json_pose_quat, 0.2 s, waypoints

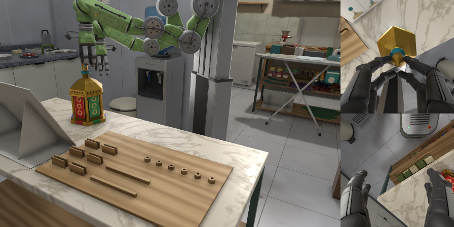R 451 -285 1000, 0 0 -100, 0 100 0, 126, tips 18 -74 147, 18 74 147, -18 74 147, -18 -74 147. L 560 -1 1091, 1 0 -100, 8 -100 0, 25, tips 19 21 146, 18 -20 146, -18 -10 143, -18 10 144. Base. Camera 729 1246 1315, -40 -84 -35, -91 42 3
{"right": {"position": [0.451, -0.285, 1.000], "rotation": [0.001, 0.000, -1.000, -0.001], "gripper": 0.126, "thumb": [0.018, -0.074, 0.147], "index": [0.018, 0.074, 0.147], "middle": [-0.018, 0.074, 0.147], "ring": [-0.018, -0.074, 0.147]}, "left": {"position": [0.560, -0.001, 1.091], "rotation": [0.000, -0.999, -0.038, -0.003], "gripper": 0.025, "thumb": [0.019, 0.021, 0.146], "index": [0.018, -0.020, 0.146], "middle": [-0.018, -0.010, 0.143], "ring": [-0.018, 0.010, 0.144]}, "base": [0.000, 0.000, 0.000]}

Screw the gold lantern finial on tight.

{"right": {"rotation": [0.000, 0.000, -1.000, 0.000]}, "left": {"position": [0.560, 0.006, 1.090], "rotation": [0.000, -0.986, 0.167, 0.000], "gripper": 0.010, "thumb": [0.019, 0.015, 0.144], "index": [0.018, -0.010, 0.143], "middle": [-0.018, -0.010, 0.144], "ring": [-0.018, 0.009, 0.143]}}
